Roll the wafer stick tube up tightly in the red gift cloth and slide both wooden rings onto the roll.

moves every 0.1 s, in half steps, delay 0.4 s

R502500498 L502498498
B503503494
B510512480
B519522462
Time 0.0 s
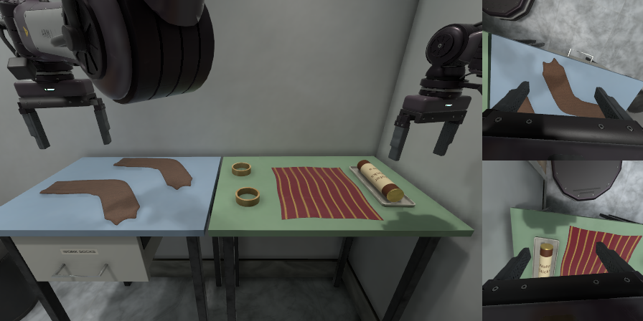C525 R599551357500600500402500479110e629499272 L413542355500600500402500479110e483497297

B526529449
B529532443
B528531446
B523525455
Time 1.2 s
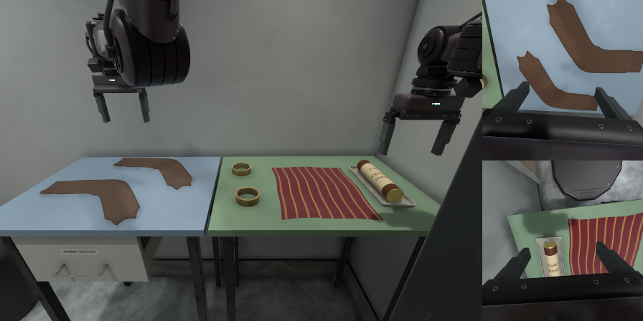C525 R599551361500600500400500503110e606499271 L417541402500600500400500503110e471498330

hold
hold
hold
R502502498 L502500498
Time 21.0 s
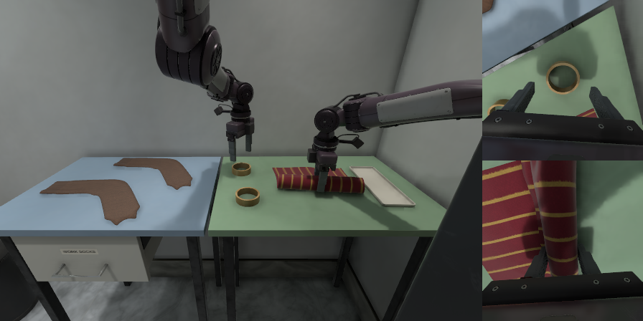C525 R563594396500600500490500400047e603509322 L501580426500600500553500585092e481498346

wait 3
R498492474
R497486448
R495490432
R493494426
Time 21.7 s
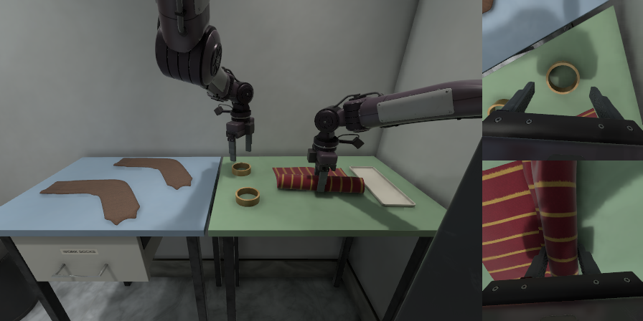C525 R563594396500600500490500400047e603509322 L501580426500600500553500585092e481498346

R493498424
R495500426
R495502432
R495502438
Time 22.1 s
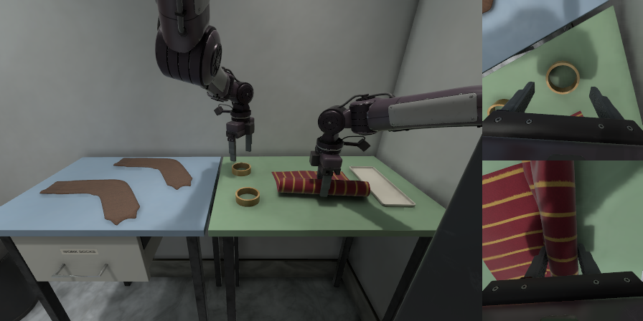C525 R562592385500600501490501400047e606511313 L501580426500600500553500585092e481498346

R495504448
R496508462498500500516
R498506480
hold
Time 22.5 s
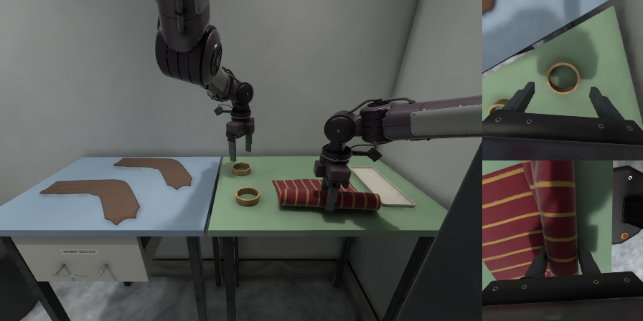C525 R560593368500600500490500400047e613511300 L501580426500600500553500585092e481498346

hold
hold
hold
R500494498
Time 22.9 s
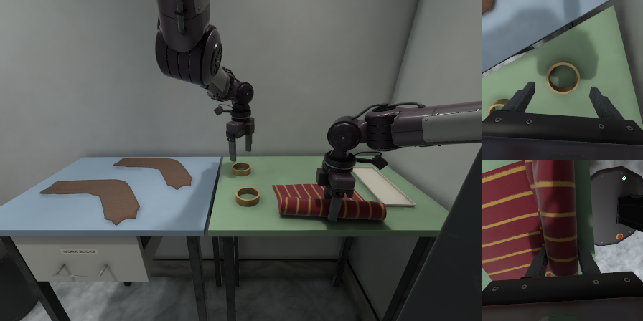C525 R560594363500600500490500400047e614511298 L501580426500600500553500585092e481498347

R500472498
R502450498502500500460
R502444496502500500460
R502452494500500500460
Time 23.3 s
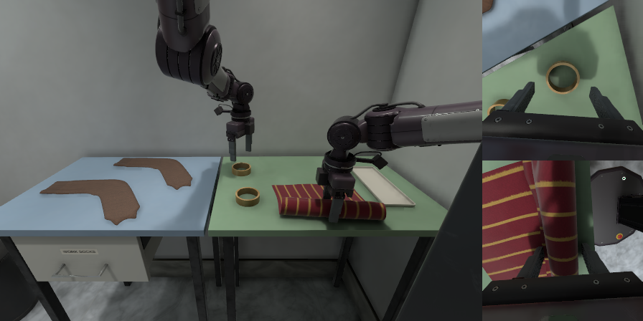C525 R560594363500600500490499400063e614511298 L501580426500600500553500585092e481498347

R496476478
R494498464
R498514468
R502518488
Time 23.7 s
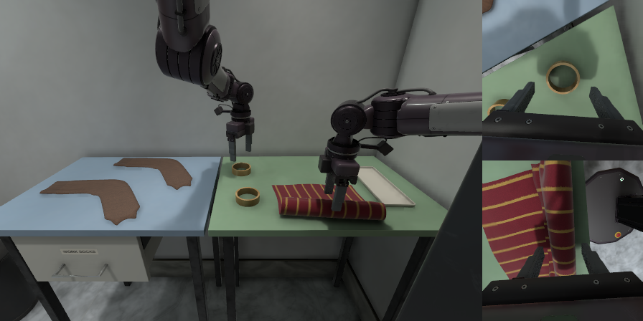C525 R560584363499600501490500400063e614511294 L501580426500600500553500585092e481498347

R502512514500500500460
R504504534500500500473
R503502546
R505502554
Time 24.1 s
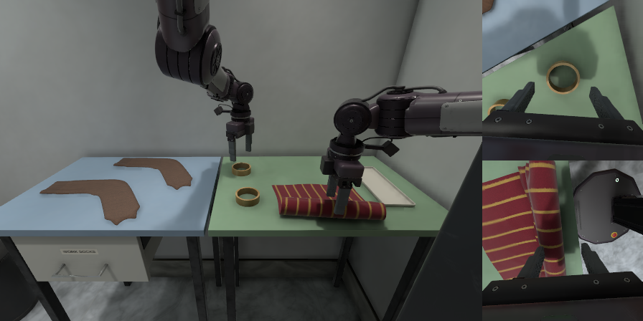C525 R559584357500600500490500400047e616510291 L501580426500600500553500585092e481498347

R507500558
R507498558
R507500550
R506502538
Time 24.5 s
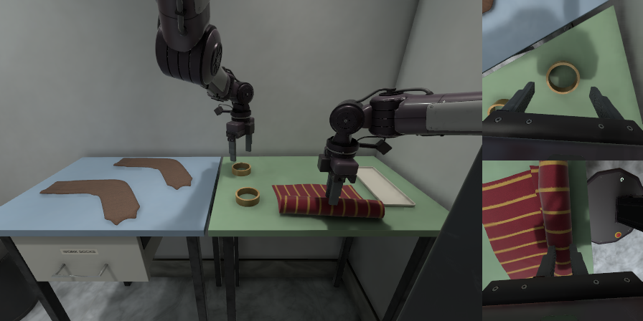C525 R560585367500600500490500400023e611512297 L501580426500600500553500585092e481498347

R504502524
R504500514
R502490500
R500482484
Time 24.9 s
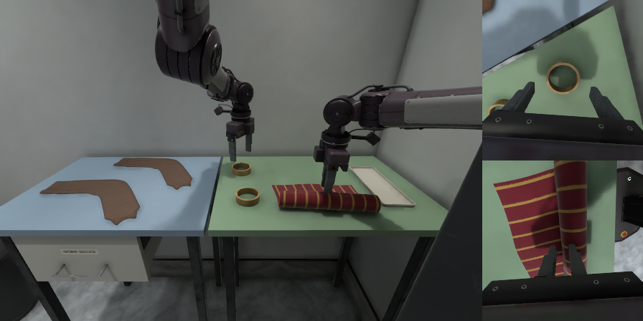C525 R561585378500600500490500400020e607512304 L501580426500600500553500585092e481498347

R497486452
R495496428
R495508444
R500516480
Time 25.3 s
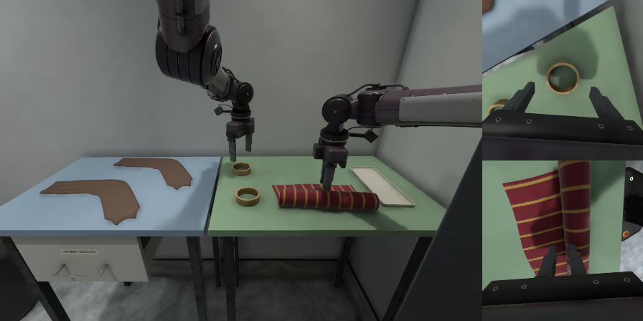C525 R561583380500600500490500400020e606512305 L501580426500600500553500585092e481498346

R504512514
R504504536
R505502548
R505500554
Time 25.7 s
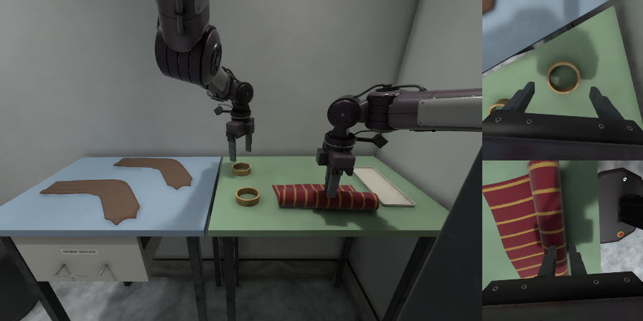C525 R560584369500600500490500400020e610512297 L501580426500600500553500585092e481498346

R505500558
R505498556
R505500548
R506500540
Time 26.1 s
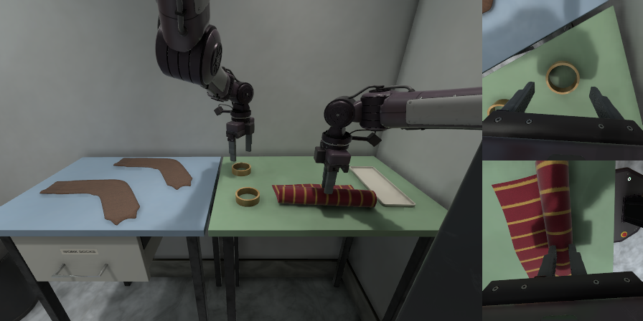C525 R561585379500600500490500400020e607512305 L501580426500600500553500585092e481498347

R504500526
R502498514
R502490500
R500482490
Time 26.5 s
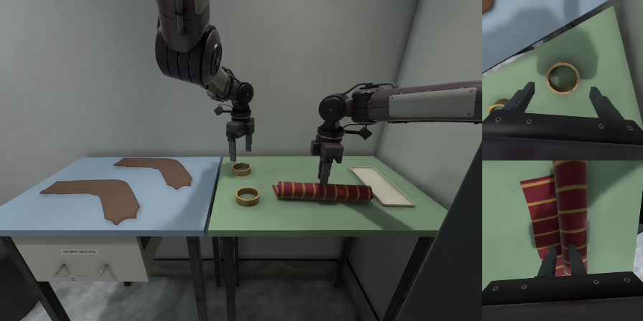C525 R562585389500600500490500400020e604511312 L501580426500600500553500585092e481498346

R500486490
hold
R502498498
hold
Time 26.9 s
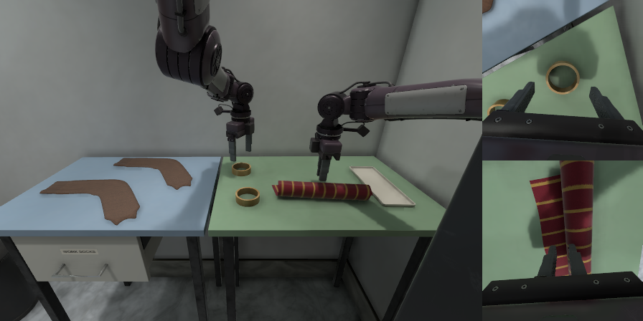C525 R563584392500600500490500400020e603511315 L501580426500600500553500585092e481498346

R500498498
hold
hold
hold
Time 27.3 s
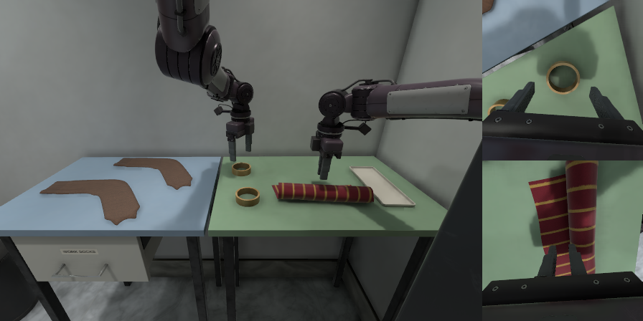C525 R563582391500600500490500400020e603511314 L501580426500600500553500585092e481498346

hold
hold
hold
hold
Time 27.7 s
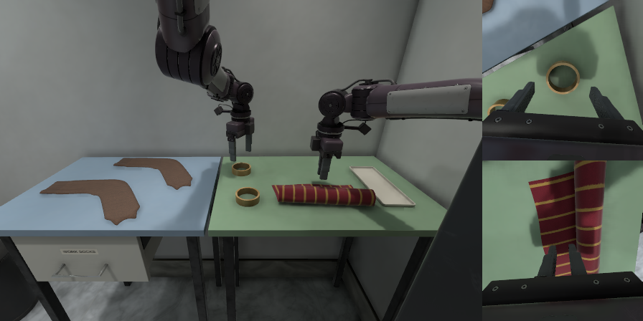C525 R562582391500600500490500400020e603511314 L501580426500600500553500585092e481498346

hold
hold
R496498462
R493500428
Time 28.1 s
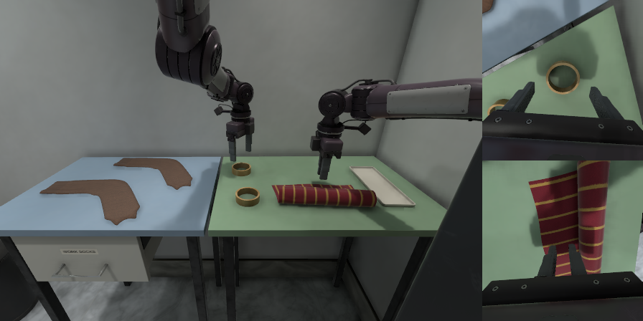C525 R562582391500600500490500400020e603511314 L501580426500600500553500585092e481498346

R493500412
R495500420
R497510448
R498518482
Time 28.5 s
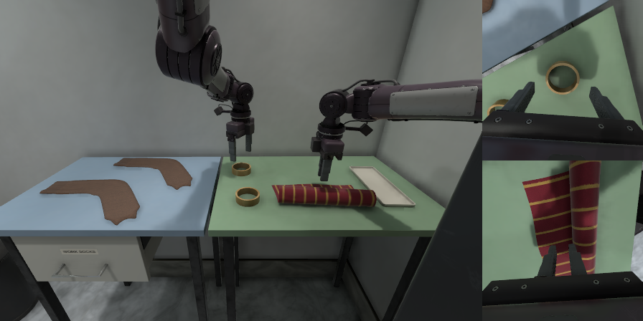C525 R562582386500600500490500400020e604511311 L501580426500600500553500585092e481498346

R502514514
R504504534
R506502544
R505502552
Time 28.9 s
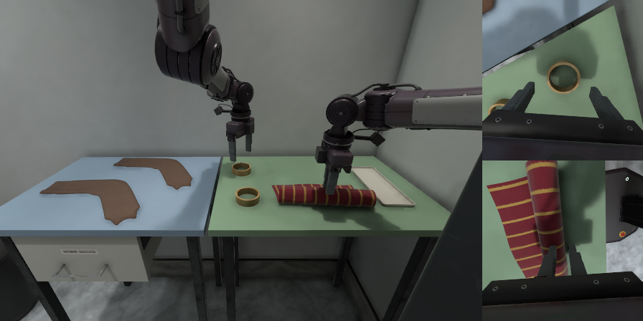C525 R561584372500600500490500400020e609512300 L501580426500600500553500585092e481498346

R505502554
R507498554
R507500548
R506502538
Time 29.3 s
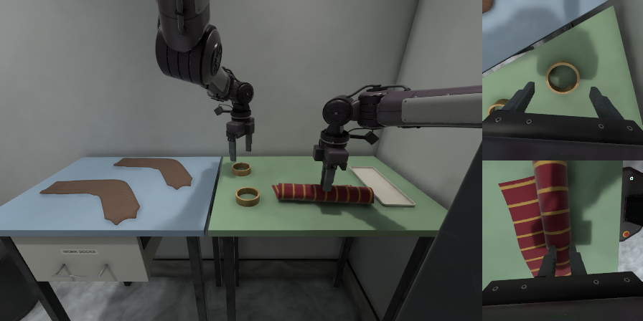C525 R561585380500600500490500400020e607512305 L501580426500600500553500585092e481498347

R504502524
R504500512
R502492498
R500484484
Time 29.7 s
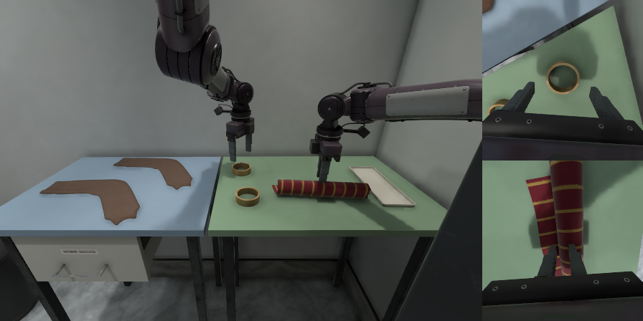C525 R562585392500600500490500400020e604511314 L501580426500600500553500585092e481498346

R497486454
R495496432
R495508446
R500516480
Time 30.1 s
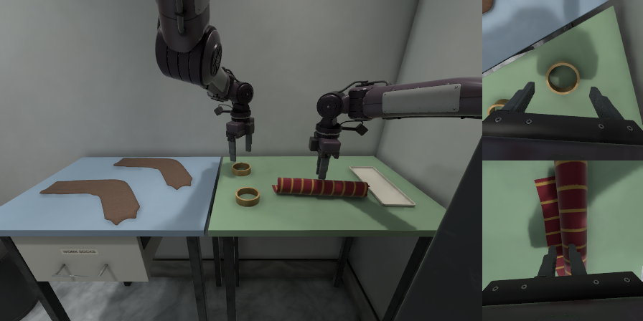C525 R563584394500600500490500400020e603510317 L501580426500600500553500585092e481498346

R502512512
R504504536
R505504546
R507504552
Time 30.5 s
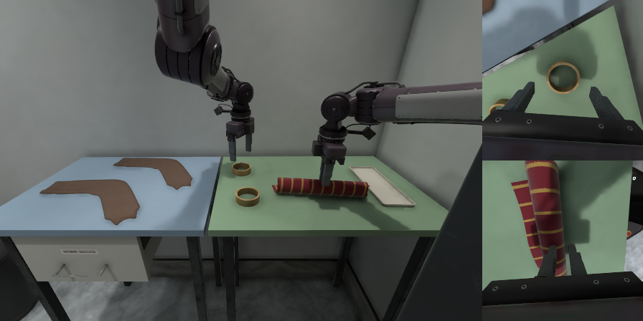C525 R562584383500600500490500400020e606512308 L501579426500600500553500585092e481498346

R507502554
R505500554
R505500546e484486544
R506502536
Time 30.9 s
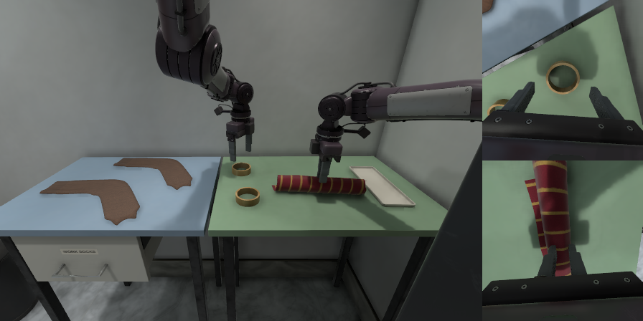C525 R562585392500600500490500400020e604511314 L501580426500600500553500585092e481498347

R504502524
R502500512
R502492498
R500484490
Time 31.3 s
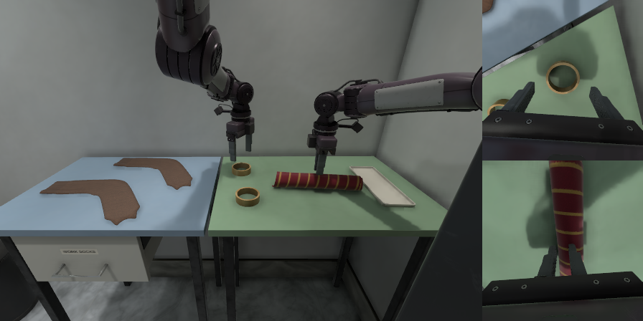C525 R563585403500600500490500400020e601508324 L501580426500600500553500585092e481498346

R500486490
hold
hold
hold
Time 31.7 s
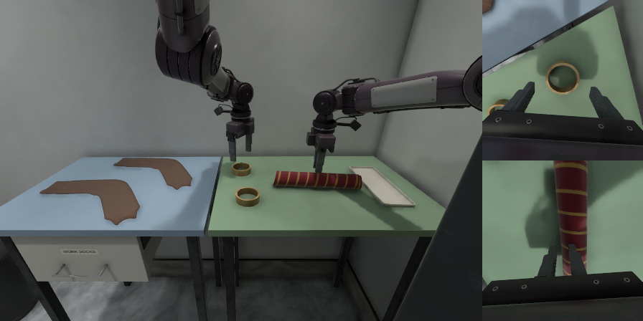C525 R564584405500600500490500400020e600507327 L501580426500600500553500585092e481498346

R498498460
R495500426500502500500
R497510440
R498516478
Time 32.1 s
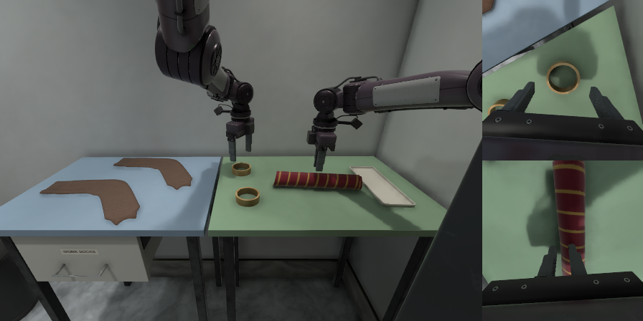C525 R564583404500600500490500400020e600508325 L501580426500600500553500585092e481498346

R502512512
R504504536
R505502550
R507502556
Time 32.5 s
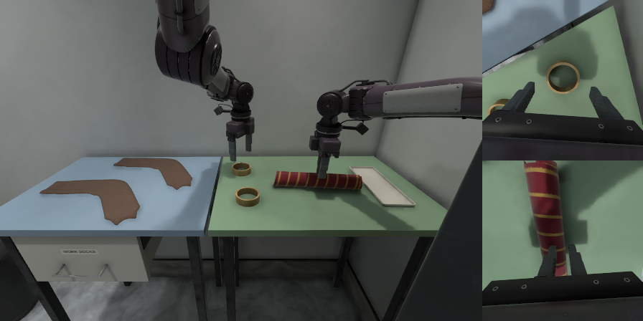C525 R563584394500600500489500401020e602510316 L501579426500600500553499585092e481498346

R507502556
R507498556
R507500550
R506504540
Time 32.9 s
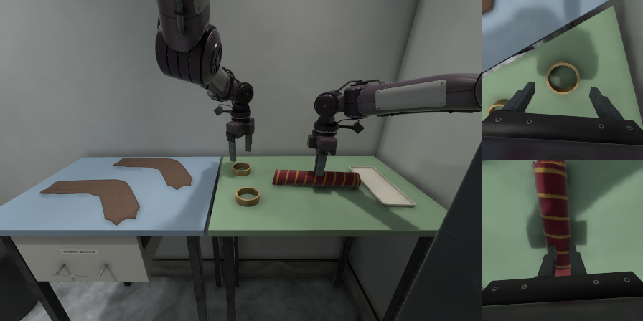C525 R564585404500600500489500401020e601507326 L501580426500600500553500585092e481498347

R506504526
R504502512
R502494496
R500484486502500500540
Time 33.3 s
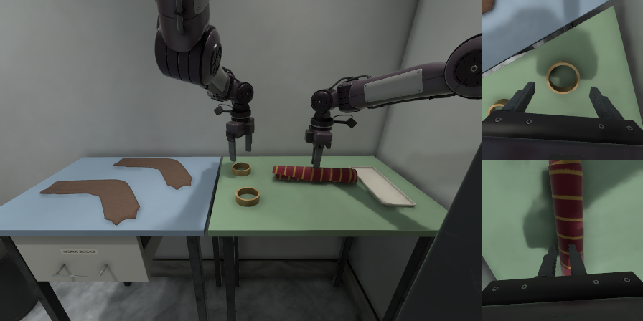C525 R565584415500600500489500401020e598503335 L501580426500600500553500585092e481498346

R500476480502500500540
R500476476500500500540
R500476476500500500540
R498478478500500500540
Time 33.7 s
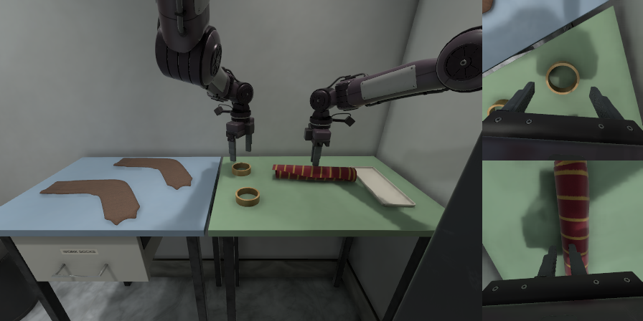C525 R565584417500600500489500401020e598501339 L501580426500600500553500585092e481498346

R500488486500500500529
R500496494
hold
R500498498
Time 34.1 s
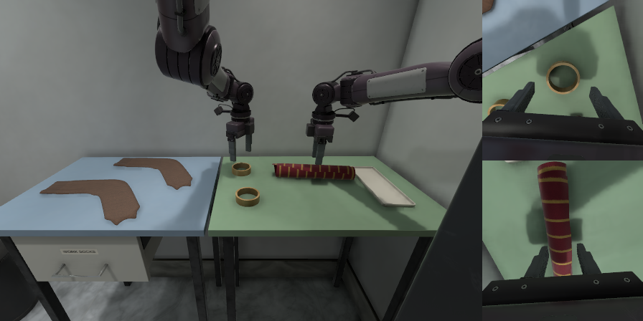C525 R565579413500600500489500401054e599504333 L501580426500600500553500585092e481498346

hold
hold
hold
R502520516 L500526498
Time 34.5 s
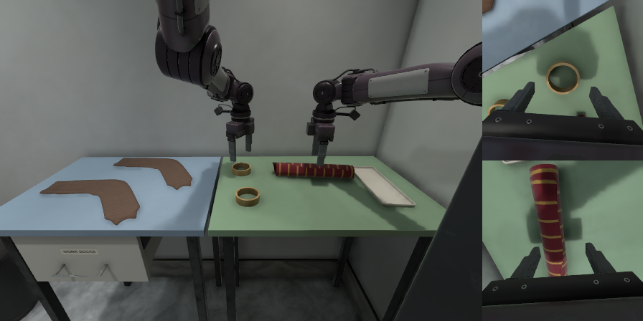C525 R565578412500600500489500401076e599505331 L501580426500600500553500585092e481498346

R504542532 L500554498
R504554528 L498558500
R502556512 L500548500
R502544500 L500534498
R502528496500500500465 L500518496500500500475
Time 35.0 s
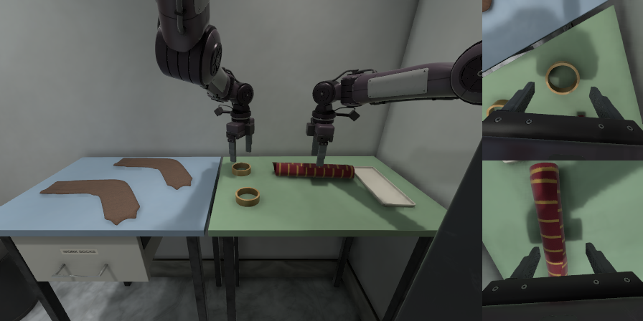C525 R565580413500600500489500401076e599504333 L501582426500600500553500585092e481497347

R502514496 L500508494
R500506496 L500504496
hold
hold
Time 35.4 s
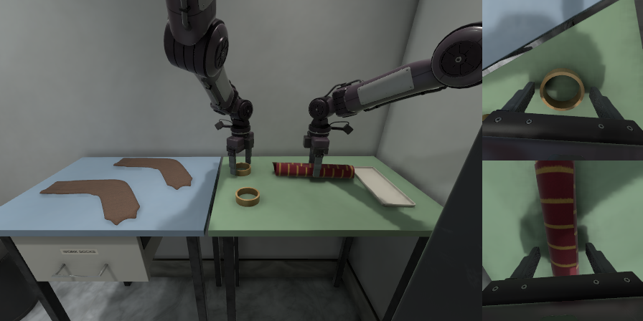C525 R565592417500600500489500401076e596498343 L500594427500600500553500585092e484493353

R502498496
hold
L500496494502500502495
R502498496502500500490
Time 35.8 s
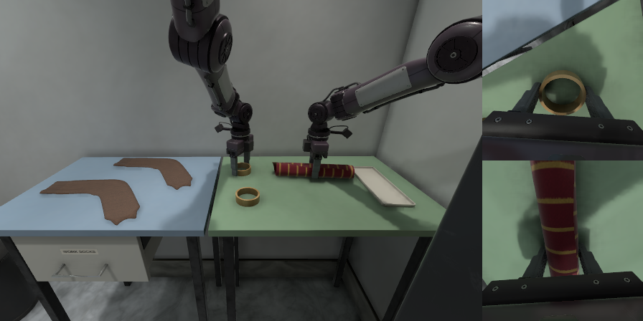C525 R565594417500600499490499401048e596498344 L500596427500600500553500585070e485493353

L500496496500500500500
hold
hold
hold
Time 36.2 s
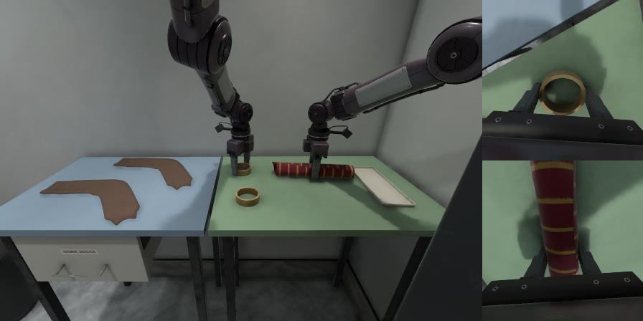C525 R565594417500600500489500401048e596498343 L500595426500600500553500585070e485493353

hold
hold
L500494494
hold
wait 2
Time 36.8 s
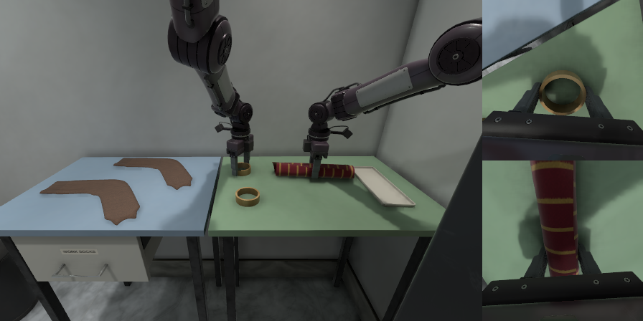C525 R565594417500600500489500401047e596498343 L500595427500600500553500585070e485493353

R502476498 L502468496e494510488
R502456498500498500500 L504440496500500498500e482520474
R500450498500496500500 L506438490506502490500
R500454498500494500500 L512448482512502482500
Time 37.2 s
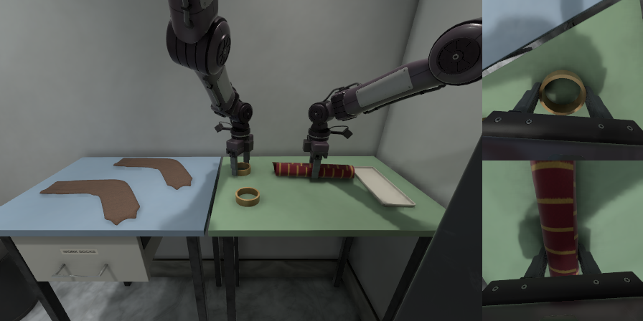C525 R565594417500600500489500401047e596498343 L500595426500600500553500585070e484494352

R498460500500488500500 L518458476518504472500
R496468504500484500500 L522464474522504462500
R494472506500484500500 L526470470526504456500
R494474506500482500500 L530474468531506454500
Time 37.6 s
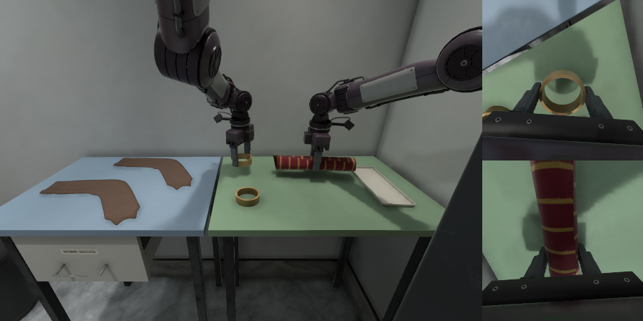C525 R565586417500600500491500400047e598501340 L501585425505600504553494584070e480498346

R496476504500480500500 L530472466533506452500
R496476504500482500500 L528468464535504452500e501518426
R496476504500482500500 L528468464535504452500
R496476504500482500500 L528468464535504452500
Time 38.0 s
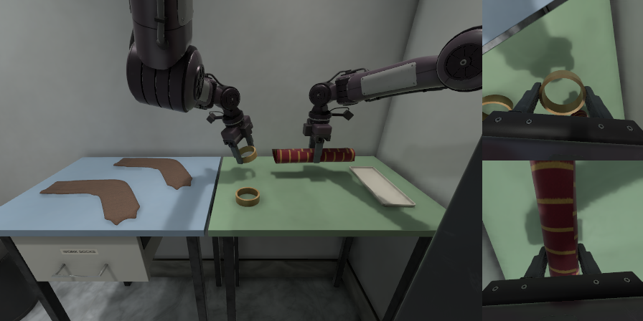C525 R564579418500600500503500400047e598501340 L506577420532592521550465579070e476506330

R496476506500482502500 L528466464535504452500
R496476506500480502500 L526466464535504452500
R496476504500480500500 L524466464537502454500
R494476504500482500500 L524464462537500454500
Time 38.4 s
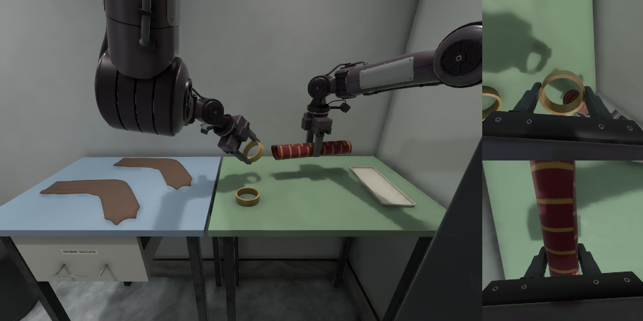C525 R562575420500600500518500402047e598500341 L512571413562568540534431564070e475510313

R496476504500482500500 L524462460537502452500e488498506
R498476504500482500500 L520464464532502456500e472494520
R496476506500482500500 L508480478520500474500e478494518
R494476506500480500500 L504494490
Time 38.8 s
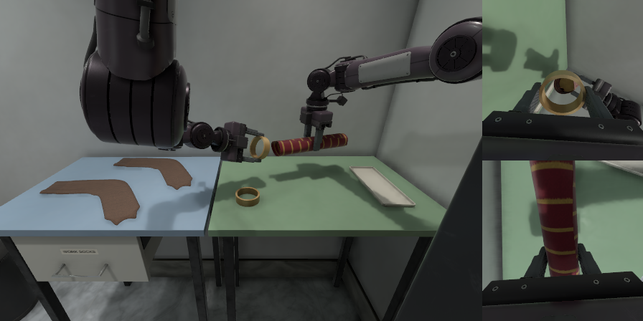C525 R561570422500600500532500405047e597498343 L517564405580531552508410542070e476511304

R496476504500480500500
R498478502500484500500
R498484500500490500500
hold
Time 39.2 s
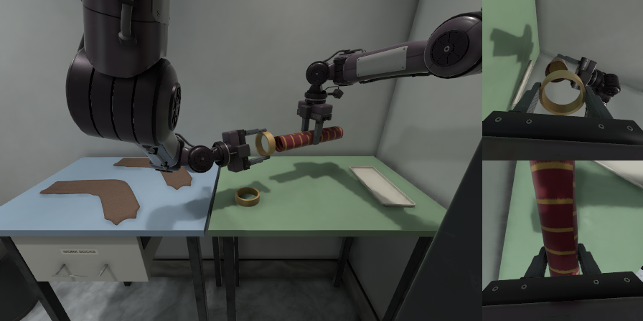C525 R560565423500600500545500411047e596496346 L520558400584500554485404524070e473510305

hold
hold
hold
hold
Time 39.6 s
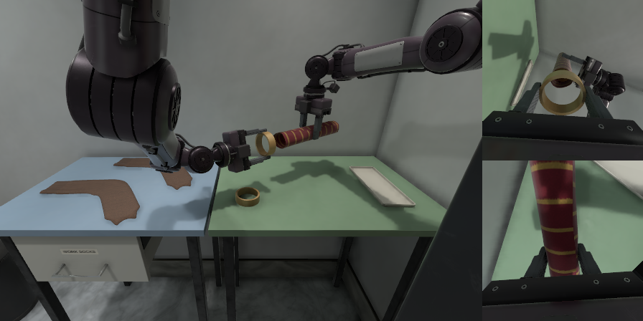C525 R559562424500600500554500416047e594495347 L520558400584500554485404524070e473510305

L502498498
hold
L502500500
hold
L502498498
L504498498
L514498506
L526498516
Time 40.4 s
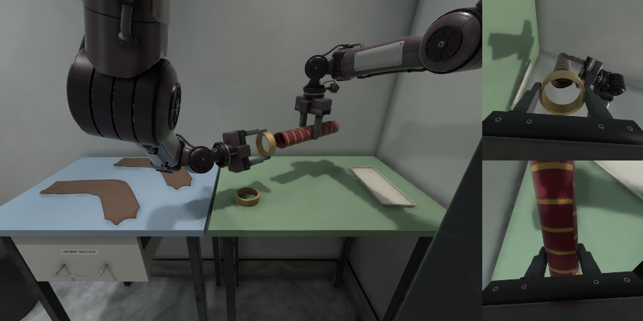C525 R559562424500600500554500416047e594495347 L520558400584500554485404524070e473510306

L532498520
L532500520
L532498518
L532498514
